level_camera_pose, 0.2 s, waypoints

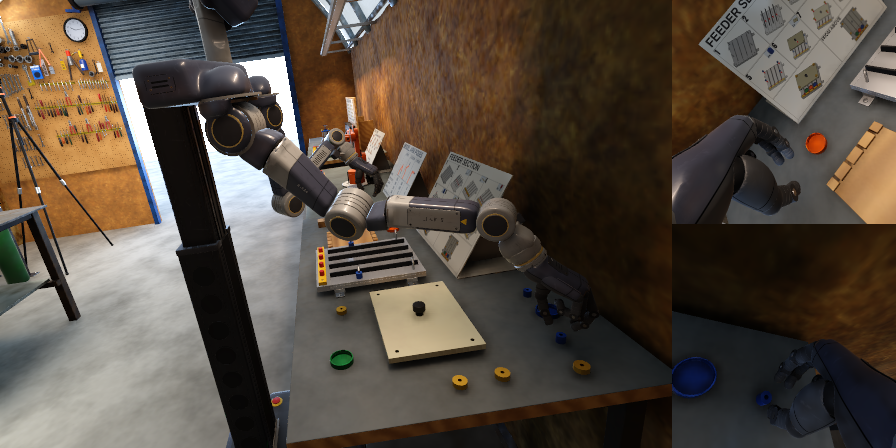R 370 467 623, 0 100 0, 89 0 -45, 27, tips 15 26 125, 24 68 125, 6 68 125, -10 40 66, -22 39 59. L 75 376 1387, 0 100 0, -96 0 29, 27, tips 15 -26 124, 24 -68 126, 6 -68 125, -10 -41 66, -21 -39 59. Base. Camera 519, -5 33 94, 99 14 0
R593617406500600500589500455027t500500500i500500500m500500500r500500500l500500500 L519594597500600500404500529027t500500500i500500500m500500500r500500500l500500500 B500500500

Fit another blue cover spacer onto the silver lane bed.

R593618406500600500589500455027 Lr500500499
